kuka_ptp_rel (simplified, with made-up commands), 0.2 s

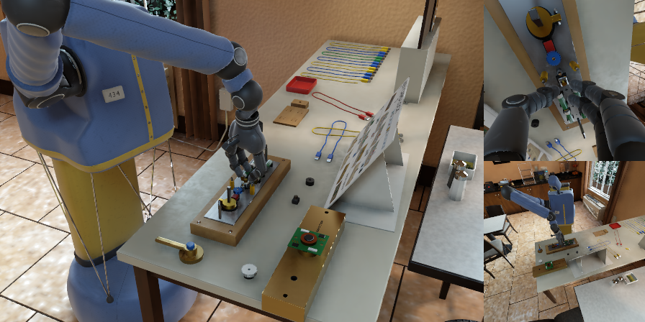R joints 129 20 -123 114 -47 34 12, 638 31 87, -15 17 -97, -98 9 16, 14, tips 0 -19 177, 15 18 178, -15 17 178. Torso joints 486. Base. Camera 1393 -814 816, -58 63 -52, 74 67 -1

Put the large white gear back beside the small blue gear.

PTP_REL {A1 0.86, A2 -0.11, A3 -0.03, A4 -0.09, A5 0.20, A6 0.85, A7 0.25}
GRIP(24.8)
SET_thumb({thumb_x 0.0, thumb_y -8.2, thumb_z 0.0})
SET_index({index_x 0.0, index_y 8.0, index_z -0.4})
SET_middle({middle_x 0.0, middle_y 9.3, middle_z 0.1})
